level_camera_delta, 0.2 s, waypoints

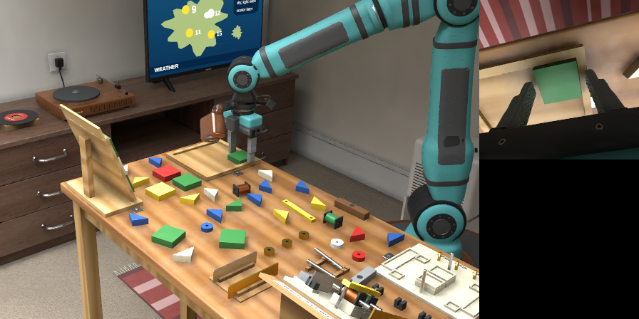R 26 674 1502, 0 100 -1, 65 -1 -76, 67. Base. Camera 702, 1 42 91, 100 -3 0

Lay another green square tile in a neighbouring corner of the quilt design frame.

R500484499500501500500 B500500500
